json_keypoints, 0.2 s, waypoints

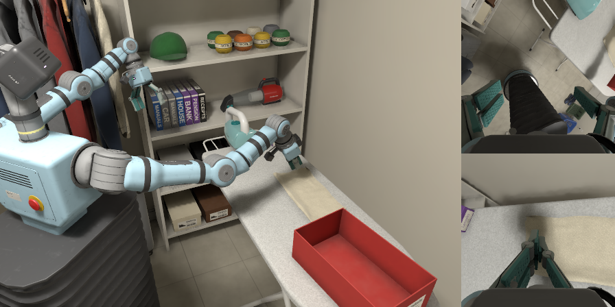R 568 -546 938, 47 -20 -86, -68 -70 -20, 0. L 520 17 1100, -8 -34 -94, -12 -93 35, 120. Camera -480 -766 1624, 78 36 -52, 40 -92 -3
{"right": {"points": [512.4, -521.8, 1041.9, 575.1, -538.9, 940.5, 561.5, -553.0, 936.4]}, "left": {"points": [529.9, 58.2, 1212.6, 511.5, -48.1, 1125.0, 528.5, 81.9, 1075.7]}}

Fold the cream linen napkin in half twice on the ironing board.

{"right": {"points": [513.6, -521.4, 1041.5, 580.0, -534.7, 941.3, 558.9, -556.5, 934.9]}, "left": {"points": [530.0, 57.9, 1212.6, 511.6, -48.3, 1125.0, 528.6, 81.6, 1075.7]}}
